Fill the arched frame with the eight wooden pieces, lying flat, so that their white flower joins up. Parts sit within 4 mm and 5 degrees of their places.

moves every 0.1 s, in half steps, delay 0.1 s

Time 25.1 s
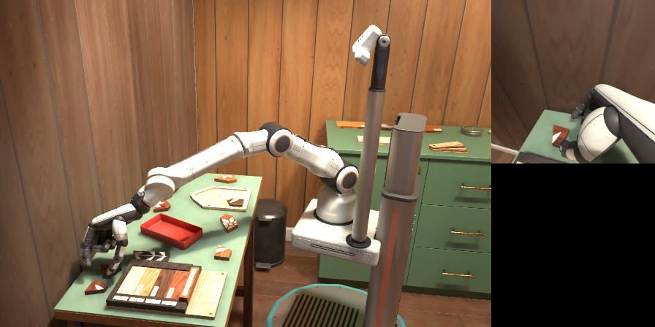C524 R394704528488583446403500522036t521527677i521607678m509562605r486557594l469556584e525634609

hold
hold
hold
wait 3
R500502490
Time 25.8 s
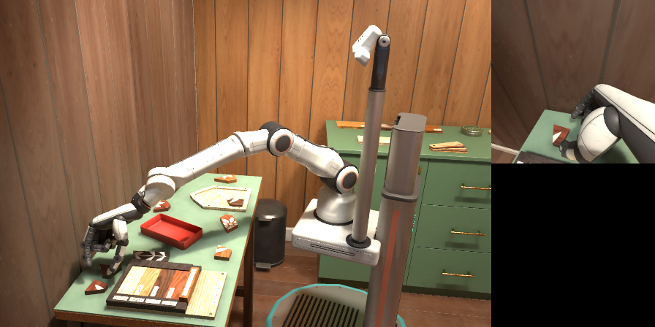C524 R394704528488583446403500522036t521527677i521607678m509562605r486557594l469556584e525633609

R500508480
R502512472
R500516473498502501500
R499530478
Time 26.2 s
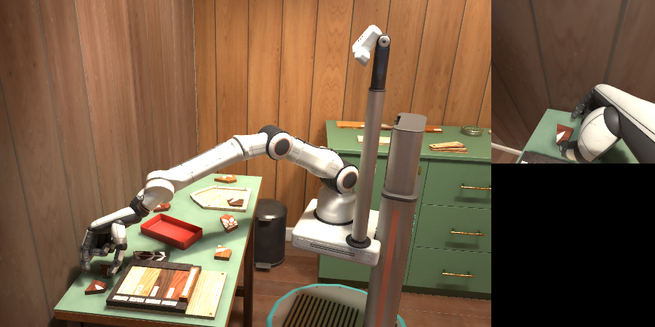C524 R394706524488583446402500522036t521527677i521607678m509562605r486557594l469556584e524637607

R499544486
R501538492
R502522496
R503506500
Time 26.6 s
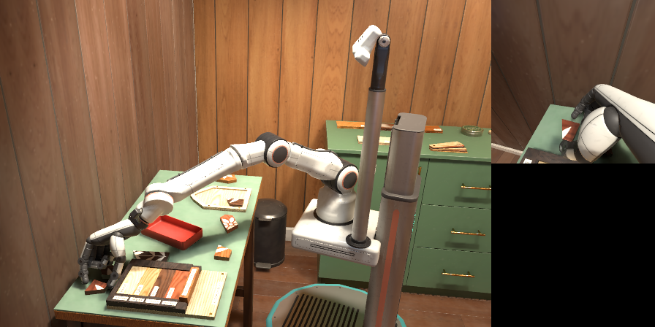C524 R393714520487583446403500523036t522527677i521607678m509562605r486557594l469556584e522642604

hold
Rt499499500
hold
Rt499503500i500497500
R504498502t499509500i500492500
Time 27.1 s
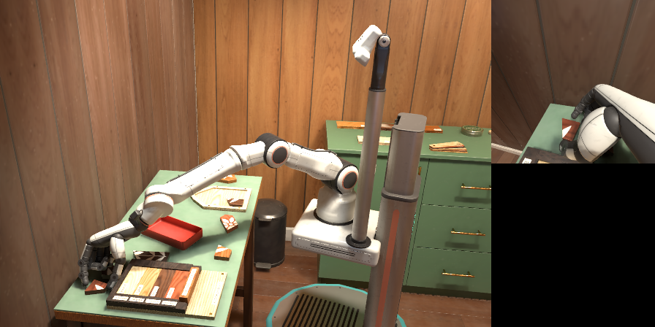C524 R393715520487583445403500523035t522528677i521606678m509562605r486557594l469556584e522642604

R506494501500498500500t499512500i500488500
R506492501t500501500i500496500
R506492501t500503499i500496499m500500499r500500499l501500499
Rt501508498i501492498m500500496r500500496l501500496
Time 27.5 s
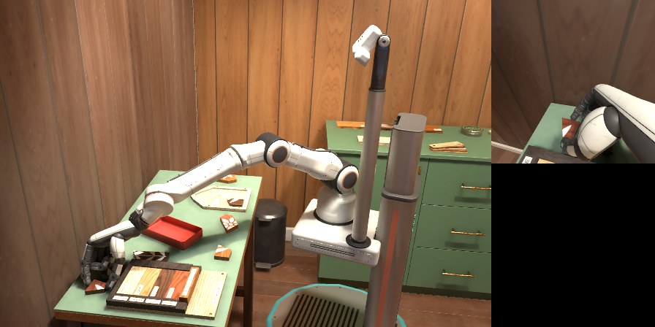C524 R394714520488583445402500522027t521532677i522600678m509562605r486557593l470556584e522641605

R503496500t501513497i501489497m500500495
Ri501490498m500500495r500500496l501501496
Rt501513498i501488498m500500496r500500496l501501496
Rm500500496r500500496
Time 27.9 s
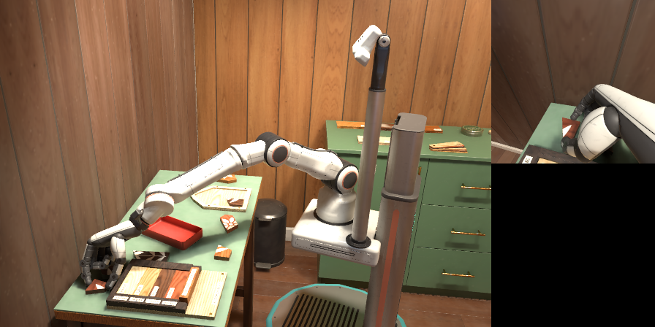C524 R394714520488583445402500522025t522534676i522600678m509562599r486557589l470557580e522641605

Rm500500496r499501496l500501497
Rm500500496r499501496l500501497
Rm500500496r500501496l500501497
Rm500500496r500501497l500501497
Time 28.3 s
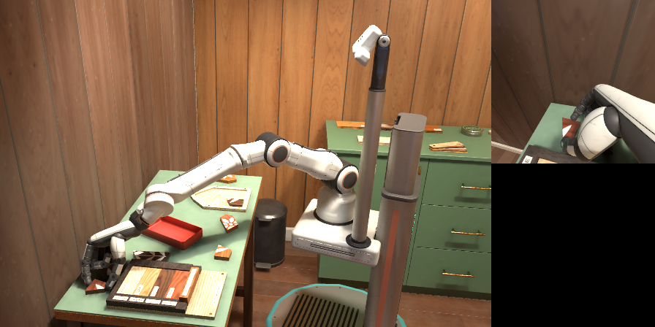C524 R394714520488583445402500522025t522535677i521600678m509562593r486557583l470558575e522641605

hold
R504494502m500501497r499502498l500501498
R504476502
R504456505
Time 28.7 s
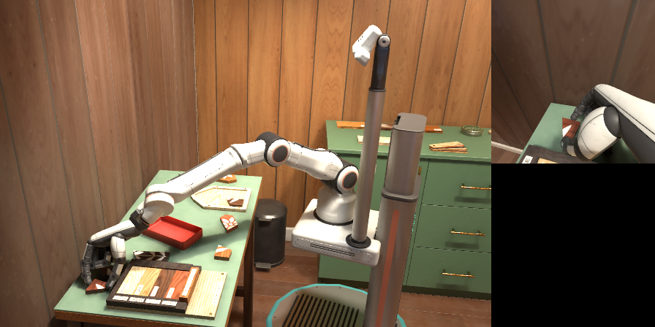C524 R394714520488583445402500522026t522535677i521600678m509563590r486559581l469559573e522641605

R514436522501494502500m500501499r500502499
R525436541501486502500
R532452558501480502500
R538482566500478500500
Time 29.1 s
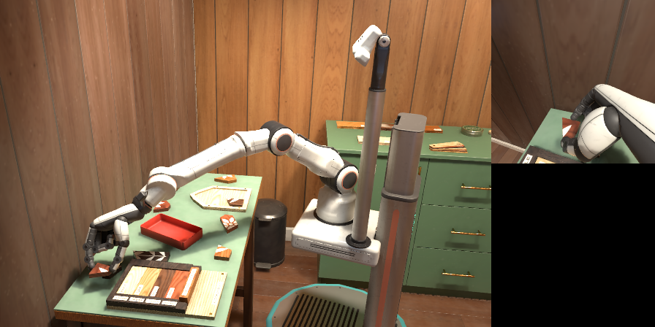C524 R399701528491583445401499514026t522535677i521600678m509564589r486561579l469559572e527629611

R539498568500476500500
R539500571500476500500
R539498571500474500500
R541498571500474500500
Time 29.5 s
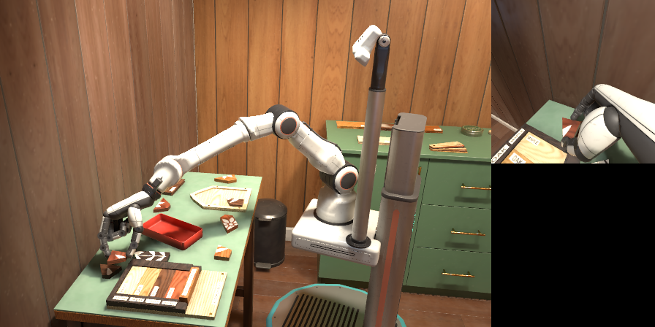C524 R406701540499583444400498499026t522535677i521600678m509564589r486561579l469559572e531621619

R544500574500472500500
R548500584500470500500
R553500595500466500500
R560498604500462500500
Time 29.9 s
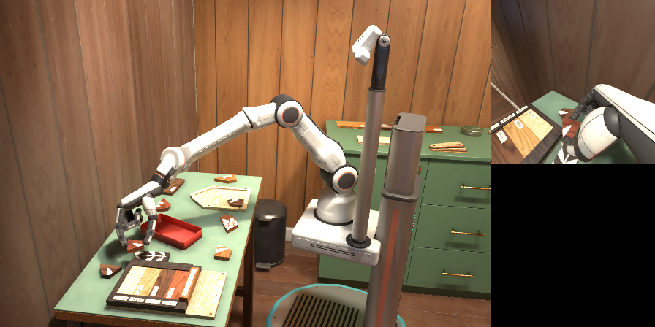C524 R418701560511583445403496475026t522535677i521600678m509564589r486561580l469559572e535613631

R563500608499460498500
R563500612499460498500
R565500614499458498500
R565498611499458498500
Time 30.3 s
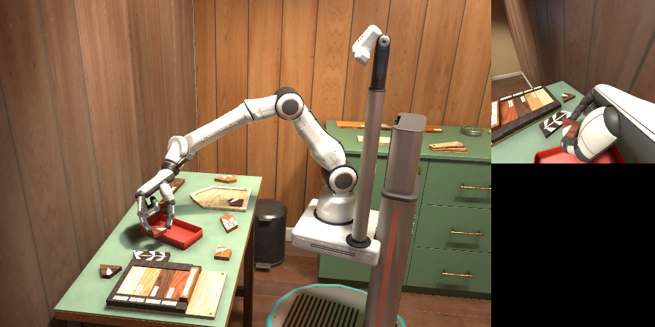C524 R430701580523583449412494452026t522535677i521600678m509564589r486561580l469559572e537611639

R566502613500458497500
R567502610500458497500
R567500610500456497500
R566500613499456496500
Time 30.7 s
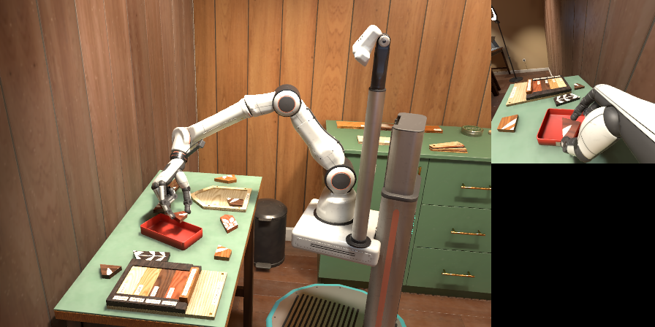C524 R444701604535583458430493429026t522535677i521600678m509564589r486561580l469559572e537611649

R566500613499458496500
R567500610499458496500
R567498610499456496500
R564500606499458496500t500512497
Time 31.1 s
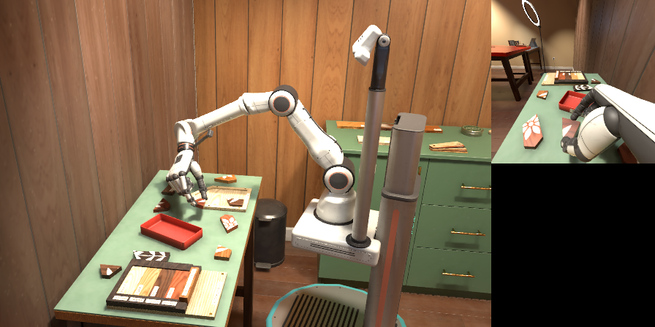C524 R460700631547583471458492410026t522535677i521600678m509564589r486561580l469559572e534614659

R564502602499460496500
R555504586499466496500
R542510568499472496500
R528518546501480494500
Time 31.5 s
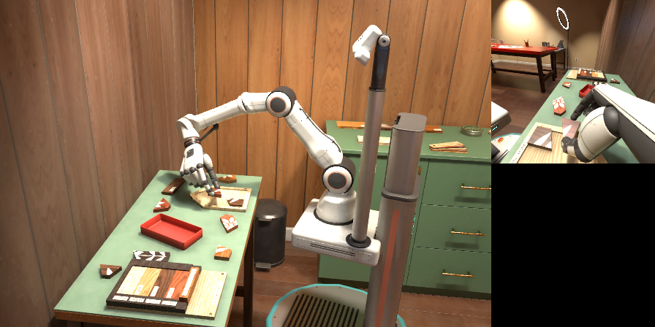C524 R471701649551583480478491403026t521534676i521600678m509564589r486561580l469559572e533616663

R520524528501488494500
R511524515
R504518505502496499500
R503508500
